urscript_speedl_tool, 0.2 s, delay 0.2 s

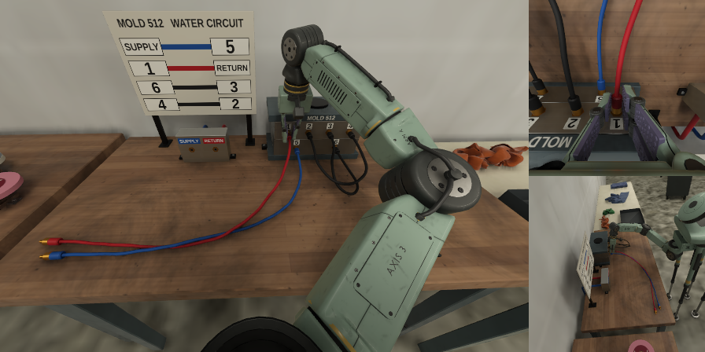R 80 288 551, -1 98 22, -100 0 -4, 16. Base. Head -2 40. Camera 417, 0 64 77, 100 0 0

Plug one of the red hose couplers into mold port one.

speedl(in_tool([-0.011, 0.000, 0.003, 0.00, 0.00, 0.00]), a=5)
rq_move(254)
set_base([0.000, 0.000, 0.00])
set_head([0.00, 0.00])
